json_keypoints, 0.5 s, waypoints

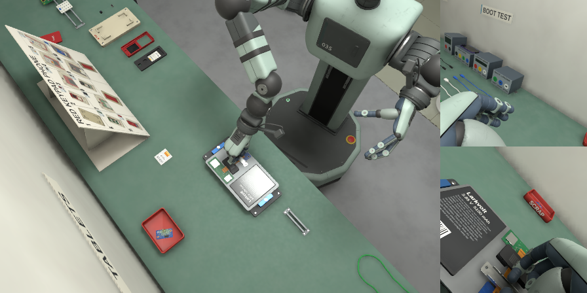R 543 -57 868, 3 9 -100, 99 -17 1, 3, tips 14 27 91, 16 48 92, 5 38 53, -8 37 47. L 418 194 1158, 59 -64 -48, -69 -72 11, 81, tips 13 10 103, 18 -89 104, 3 -89 105, -11 -90 102. Base. Camera 883 170 1911, -30 -26 -92, -62 78 -2
{"right": {"points": [539.2, -68.8, 987.9, 531.2, -55.5, 868.4, 553.9, -59.4, 868.6], "thumb": [14.4, 27.2, 90.9], "index": [15.7, 47.9, 92.4], "middle": [5.5, 37.7, 52.7], "ring": [-8.4, 36.5, 46.6]}, "left": {"points": [346.6, 270.9, 1216.1, 383.1, 157.5, 1163.8, 452.3, 229.6, 1152.5], "thumb": [12.6, 10.3, 103.3], "index": [17.7, -89.0, 104.3], "middle": [3.4, -89.5, 105.3], "ring": [-10.6, -90.1, 102.1]}, "base": [0.0, 0.0, 0.000]}

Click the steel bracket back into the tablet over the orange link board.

{"right": {"points": [538.9, -68.2, 987.4, 530.4, -54.7, 867.8, 554.3, -58.9, 868.1], "thumb": [14.4, 26.4, 91.1], "index": [15.7, 49.1, 92.7], "middle": [5.5, 37.7, 52.6], "ring": [-8.3, 36.6, 46.5]}, "left": {"points": [345.6, 270.9, 1216.5, 382.1, 157.6, 1164.1, 451.4, 229.7, 1152.9]}}
